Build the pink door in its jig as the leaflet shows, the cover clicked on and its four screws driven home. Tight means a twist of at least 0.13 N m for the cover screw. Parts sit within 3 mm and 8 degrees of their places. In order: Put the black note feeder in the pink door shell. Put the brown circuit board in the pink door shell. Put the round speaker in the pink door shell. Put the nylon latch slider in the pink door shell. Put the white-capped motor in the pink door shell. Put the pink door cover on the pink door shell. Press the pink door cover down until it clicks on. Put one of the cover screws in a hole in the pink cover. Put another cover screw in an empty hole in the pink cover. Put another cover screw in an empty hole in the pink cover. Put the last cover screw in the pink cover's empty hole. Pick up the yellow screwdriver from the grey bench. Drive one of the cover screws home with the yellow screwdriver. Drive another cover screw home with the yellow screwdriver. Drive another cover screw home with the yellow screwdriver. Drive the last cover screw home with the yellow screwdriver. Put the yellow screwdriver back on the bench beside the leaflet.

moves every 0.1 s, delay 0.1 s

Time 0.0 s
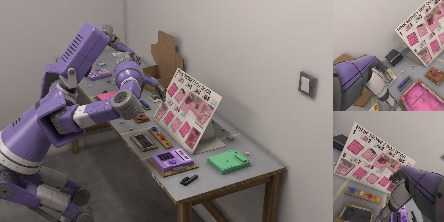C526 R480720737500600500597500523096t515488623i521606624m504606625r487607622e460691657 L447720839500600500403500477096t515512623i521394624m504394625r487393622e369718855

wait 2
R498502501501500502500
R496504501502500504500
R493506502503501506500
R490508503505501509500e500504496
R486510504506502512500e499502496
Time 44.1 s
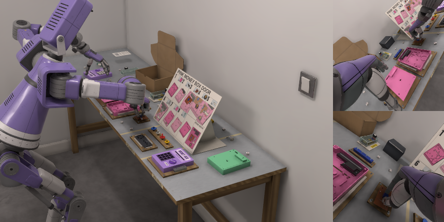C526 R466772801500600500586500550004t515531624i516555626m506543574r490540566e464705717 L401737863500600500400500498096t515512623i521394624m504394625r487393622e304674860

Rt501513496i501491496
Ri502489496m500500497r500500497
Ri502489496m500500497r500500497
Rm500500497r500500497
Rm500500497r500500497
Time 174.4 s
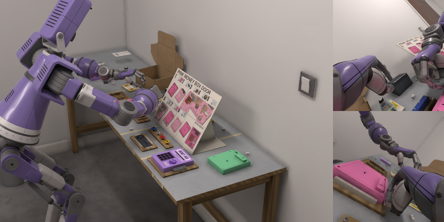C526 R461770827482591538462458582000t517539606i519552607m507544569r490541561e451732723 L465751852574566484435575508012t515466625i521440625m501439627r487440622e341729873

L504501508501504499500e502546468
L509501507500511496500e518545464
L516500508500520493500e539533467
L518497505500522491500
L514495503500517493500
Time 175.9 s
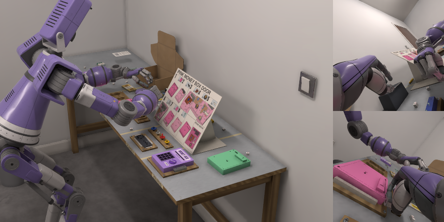C526 R461770827482591538462458582000t517539606i519552607m507544569r490541561e451732723 L472751856572557460450582528012t515466625i521440625m501439627r487440622e360747856

R500501500
R500501500
hold
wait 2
R500501499
hold
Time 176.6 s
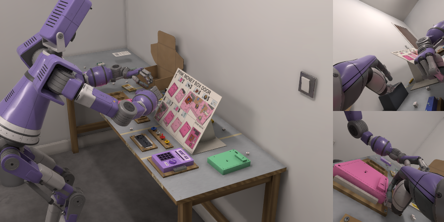C526 R461771827482591538462458582000t517539606i519552607m507544569r490541561e451732723 L472751856572557460450582528012t515466625i521440625m501439627r487440622e360747856

hold
hold
hold
R500501501
hold
hold
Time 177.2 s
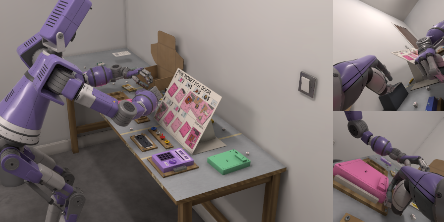C526 R461771827482591538462458582000t517539605i519552607m507544569r490541561e451733723 L472751856572557460450582528012t515466625i521440625m501439627r487440622e360747856

hold
R500500500
hold
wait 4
R500499500
hold
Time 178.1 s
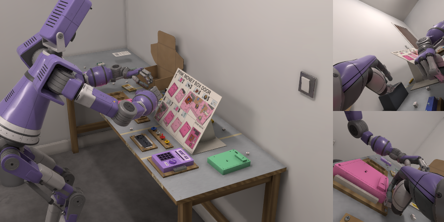C526 R461771827482591538462458582000t517539605i519552607m507544569r490541561e451732724 L472751856572557460450582528012t515466625i521440625m501439627r487440622e360747856

hold
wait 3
R500501500
hold
hold
hold
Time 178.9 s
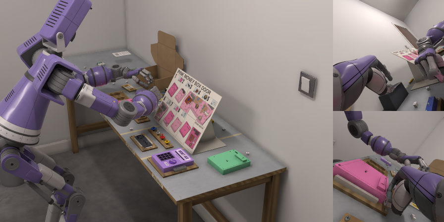C526 R461771827482591538462458582000t517539606i519552607m507544569r490541561e451733724 L472751856572557460450582528012t515466625i521440625m501439627r487440622e360747856

hold
R500500501
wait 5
Rt500500499i500499500
Rt500499500i500501500
Rt500498500i500502500
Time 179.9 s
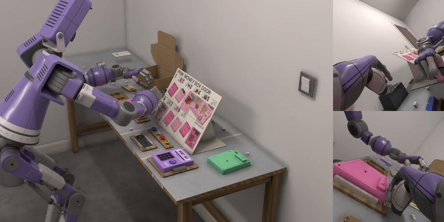C526 R461771827482591538462458582000t517539605i519552607m507544569r490541561e451732724 L472751856572557460450582528012t515466625i521440625m501439627r487440622e360747856

Rt500496501i499506500m500500502r500499502
hold
hold
Rt500497501
hold
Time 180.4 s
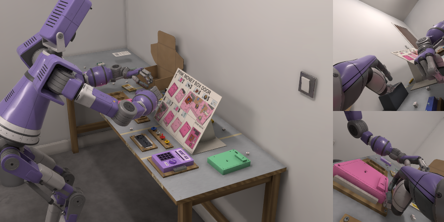C526 R461771827482591538462458582000t517536605i518558607m507544571r490540563e451732724 L472751856572557460450582528012t515466625i521440625m501439627r487440622e360747856

hold
hold
hold
R500498500
R500493500498500499500t500497502
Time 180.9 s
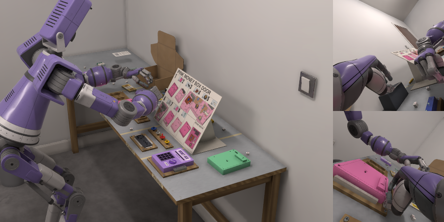C526 R461771827482591538462458582000t517536605i518558608m507544571r490540563e451732724 L472751856572557460450582528012t515466625i521440625m501439627r487440622e360747856

R501491500494500497500t500499501m500500501
R501492501488500494500t500501500m500500502r500500502
R501494501483500492500
R501494502479500491500m499500502r500500502e512467518
R502495501480500491500e510469521
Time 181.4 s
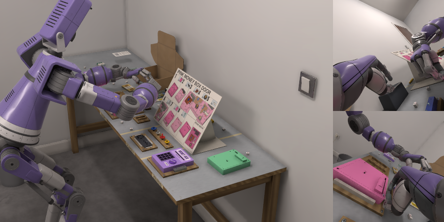C526 R462768826491598520459478589001t517535606i518558608m507543573r490540565e456721729 L472751856572557460450582528012t515466625i521440625m501439627r487440622e360747856

R502495501485500493500e505478518
R501498500490500495500e502487512
R500499500
hold
hold
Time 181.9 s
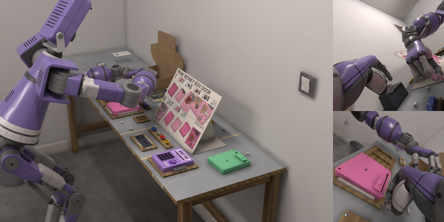C526 R463766826500600500458500591001t517535606i518558608m506543574r490540566e457715734 L472751856572557460450582528012t515466625i521440625m501439627r487440622e360747856

R496505500
R493511500
R493513500
R496510500
R499505500
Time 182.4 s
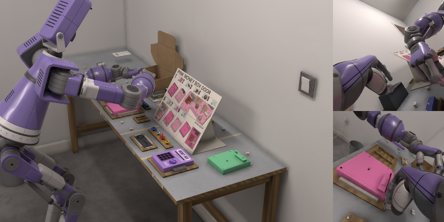C526 R460771826500600500458500591001t517535606i518558608m506543574r490540566e457717734 L472751856572557460450582528012t515466625i521440625m501439627r487440622e360747856

R500502500
hold
hold
R500502500
R500503500
R500503500
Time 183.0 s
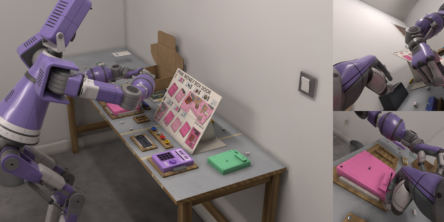C526 R460772826500600500458500591001t517535606i518558608m506543574r490540566e456718734 L472751856572557460450582528012t515466625i521440625m501439627r487440622e360747856

hold
R499501500
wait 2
Ri500501500
Rt500502500i500498500
Rt500504500i500496500
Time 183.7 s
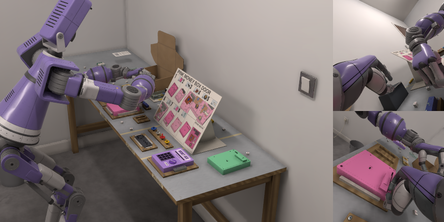C526 R460772826500600500458500591001t517535606i518558607m506543574r490540566e456718734 L472751856572557460450582528012t515466625i521440625m501439627r487440622e360747856

Rt500504500
Rt500503500i500495500
Rt500502500i500495500
Rt500503500
Rt500499500i500499500
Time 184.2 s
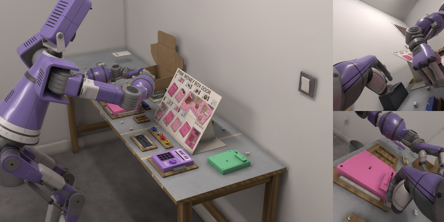C526 R460772826500600500458500591000t517539607i519553608m506543574r490540566e456718734 L472751856572557460450582528012t515466625i521440625m501439627r487440622e360747856

Rt500501498i500498498m500500499r500500499
Rm500500497r500500498
Rt500502499r500500497
Rm500500497
hold
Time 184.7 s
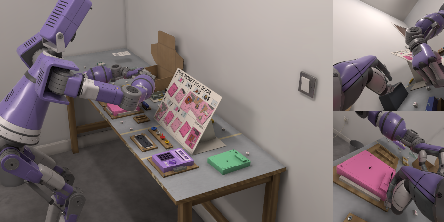C526 R460772826500600500458500591000t517539606i519553608m506543571r490540563e456718734 L472751856572557460450582528012t515466625i521440625m501439627r487440622e360747856

R501500500r500501499
R501499500
hold
R500498500
R500497500
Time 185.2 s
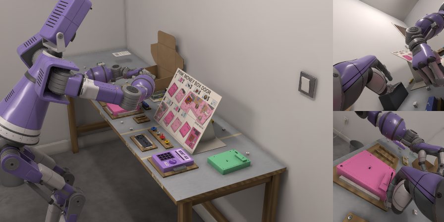C526 R460772826500600500458500591000t517539606i519553608m506543570r490541562e456718734 L472751856572557460450582528012t515466625i521440625m501439627r487440622e360747856

R500496500
R500496500
R500496500
R500497500
R500497500
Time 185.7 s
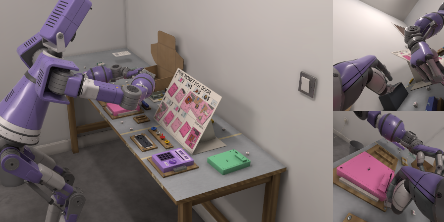C526 R460770826500600500458500591000t517539606i519553608m506543570r490541562e457717734 L472751856572557460450582528012t515466625i521440625m501439627r487440622e360747856

hold
hold
hold
R500499499508500504500
R501498499516500508500
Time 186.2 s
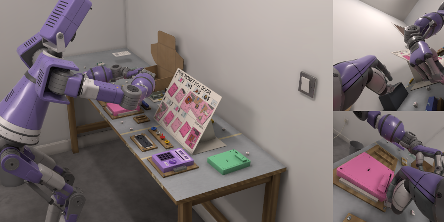C526 R460769826500600501458499591000t517539606i519553608m506543570r490541562e457717734 L472751856572557460450582528012t515466625i521440625m501439627r487440622e360747856

R503498497519501509500
R503498498519500509500
R502498499519500508500e491521484
R502499499517500508500
R502499498511501505500
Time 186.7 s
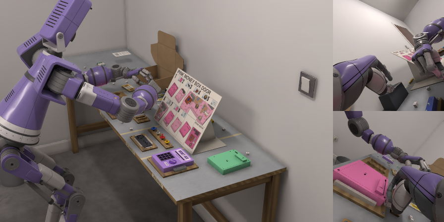C526 R461768827483592537462460583000t517539606i519553608m506543570r490541562e453730723 L472751856572557460450582528012t515466625i521440625m501439627r487440622e360747856

hold
hold
hold
hold
R505501505500507500500
R509501510500514500500
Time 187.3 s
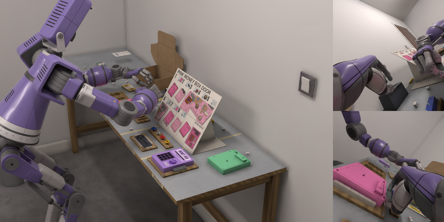C526 R461768826482590540463456582000t517539606i519553608m506543570r490541562e452731722 L472751856572557460450582528012t515466625i521440625m501439627r487440622e360747856

R512501512500519500500
R513501513500521500500
R514501513500521500500
R513501512500520500500
R511504511500515500500e504492504
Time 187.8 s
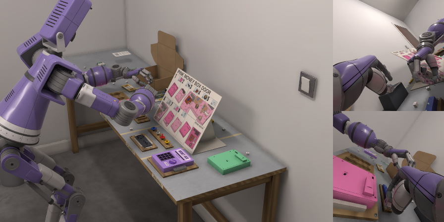C526 R468768833497590543495456590000t517539606i519553608m506543570r490541562e453729720 L472751856572557460450582528012t515466625i521440625m501439627r487440622e360747856

R508508509501509500500e501498506
R506511506
R504511504500502500500
R503507502
R501503501
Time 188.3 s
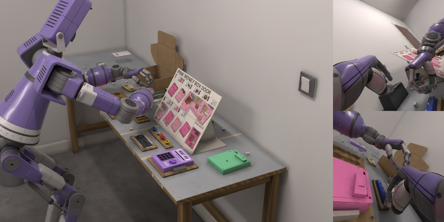C526 R472772837502590544506456590000t517539606i519553608m506543570r490541562e453729723 L472751856572557460450582528012t515466625i521440625m501439627r487440622e360747856

hold
hold
hold
Le496492508
Le493485517
L500500500e493481520
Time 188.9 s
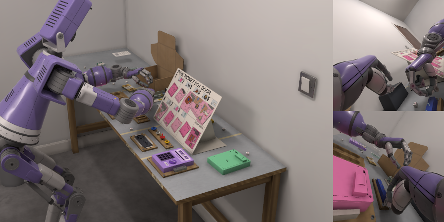C526 R472773837502590544506456590000t517539606i519553608m506543570r490541562e453729724 L473751856572557460450582528012t515466625i521440625m501439627r487440622e360746858

Le494481519
Le496480517
Le498481515
Le499480514
Le500481513
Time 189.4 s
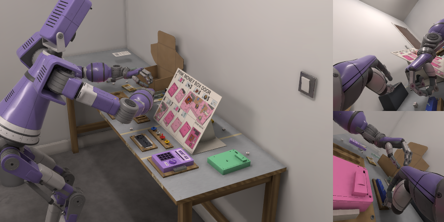C526 R472773837503590544506456590000t517539606i519553608m506543570r490541562e453729724 L473751856572557461450582528012t515466625i521440625m501439627r487440622e357736867

Le501481511
Le501482509
R500500500501500501500 L496500499500495502500
R500501500503500502500 L490501498500488504500
R501501499504500503500 L483501495500481506500
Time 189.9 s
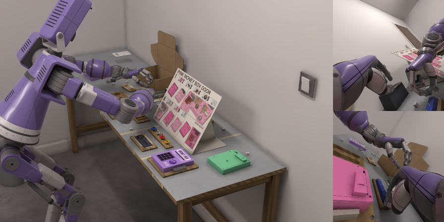C526 R472773837502590544506456589000t517539606i519553608m506543570r490541562e453729724 L472751856572558462448581526012t515466625i521440625m501439627r487440622e356727873

R501501499504500504500 L479500493500476508500
R501501499504500504500 L476501492500472510500
R501501500504500503500 L476501493500471510500
R500501500503500502500 L476501493500470510500
R500501500501500501500 L477501494500470510500
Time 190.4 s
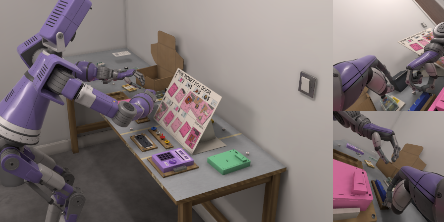C526 R472773837497586551509450586000t517539606i519553608m506543570r490541562e450734723 L461752854572569494430572499012t515466625i521440625m501439627r487440622e337733870

L478501495500471510500
L480501495500472509500
L484500496500477507500
L489501496500484505500
L495501498500491503500
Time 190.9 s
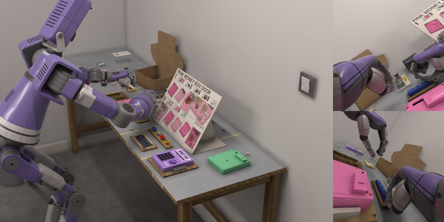C526 R472774837496586551510449586000t517539606i519553608m506543570r490541562e450734723 L448753852552581527429559461012t515466625i521440625m501439627r487440622e338748858

hold
L500499500
hold
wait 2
R500501501
hold
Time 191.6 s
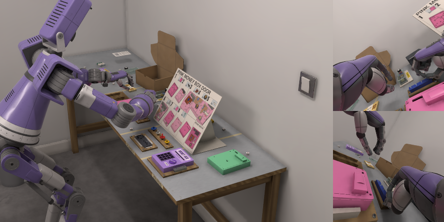C526 R472774837496586551510449586000t517539606i519553608m506543570r490541562e450734723 L447754851549582530430557458012t515466625i521440625m501439627r487440622e340749857

hold
hold
hold
R500501500
hold
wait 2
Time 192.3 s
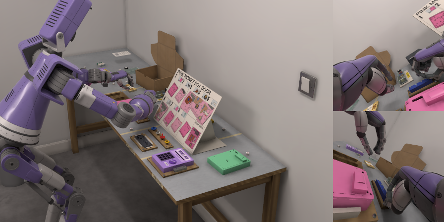C526 R472774837496586551510449586000t517539606i519553608m506543570r490541562e449735723 L447753851549582530430558458012t515466625i521440625m501439627r487440622e340749857

hold
R500499500
R499499500
hold
hold
